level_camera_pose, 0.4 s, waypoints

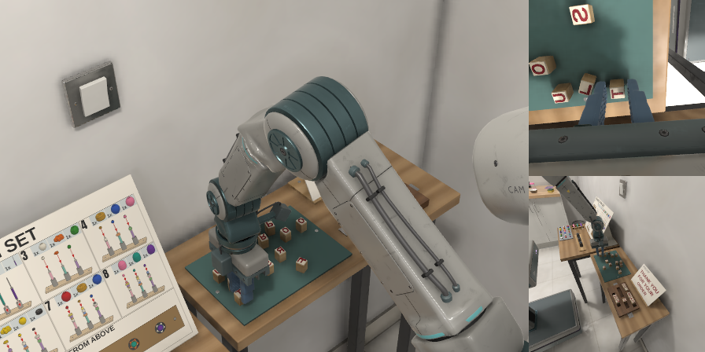R -71 1028 909, 0 100 0, 61 0 -79, 24. Base. Camera 1056, -2 64 76, 100 3 0
R482757477500600500561500421024 B500500500

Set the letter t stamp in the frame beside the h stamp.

R482757477500600500561500421000 B500500501
